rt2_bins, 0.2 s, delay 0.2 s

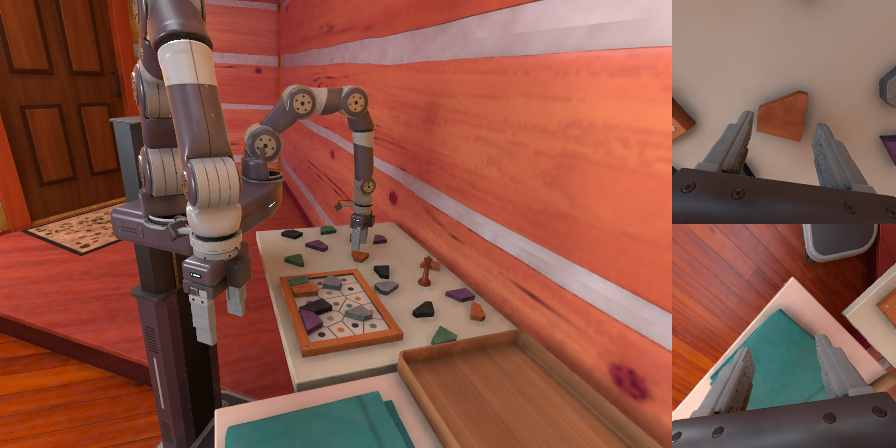R 307 -382 251, -1 0 -100, 1 100 0, 65. L 334 385 59, 0 -1 -100, 9 100 -1, 63. Base. Camera 608 -771 614, -28 88 -38, 94 32 5

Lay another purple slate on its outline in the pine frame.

0 128 128 128 128 128 128 79 136 161 128 129 128 65 85 128 128 128
